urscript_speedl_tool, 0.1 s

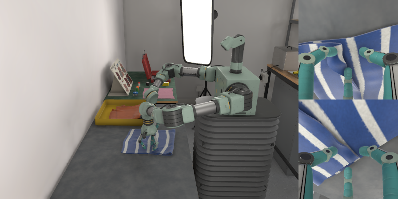R 13 809 1531, 5 100 0, -21 1 98, 50, tips 0 -33 147, 29 16 146, -29 17 146. L -7 810 1309, 5 100 -1, -98 5 -21, 50, tips 0 33 146, 29 -16 146, -29 -17 147. Base. Camera 1542, -1 37 93, 100 2 0

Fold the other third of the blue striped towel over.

speedl(in_tool([0.093, 0.029, -0.001, -0.03, 0.10, 0.00]), a=5) # right
rq_move(165) # right
set_thumb([0.000, 0.000, 0.000]) # right
set_index([0.000, 0.000, 0.000]) # right
set_middle([0.000, 0.000, 0.000]) # right
speedl(in_tool([-0.034, 0.098, 0.004, -0.10, -0.02, -0.01]), a=5) # left
rq_move(165) # left
set_thumb([0.000, 0.000, 0.000]) # left
set_index([0.000, 0.000, 0.000]) # left
set_middle([0.000, 0.000, 0.000]) # left
set_base([0.000, 0.000, 0.00])
